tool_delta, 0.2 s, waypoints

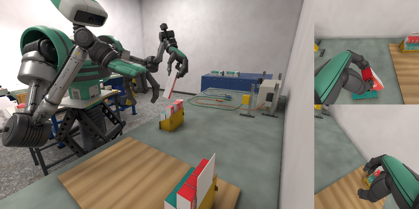R -49 138 442, 18 98 -2, 96 -18 -20, 48, tips 14 15 124, 24 79 126, 6 78 126, -10 40 66, -21 39 60. L 73 102 690, -35 82 -45, -90 -17 40, 24, tips 15 -28 124, 23 -66 125, 7 -66 125, -10 -42 56, -22 -42 51. Base. Camera 376, -2 33 94, 100 5 0

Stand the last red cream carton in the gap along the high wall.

R502462514518500489499t500500500m500499500l499500500 L503505496508470522485t501491498i500505499m500504499r500500501l501501501 B500500500
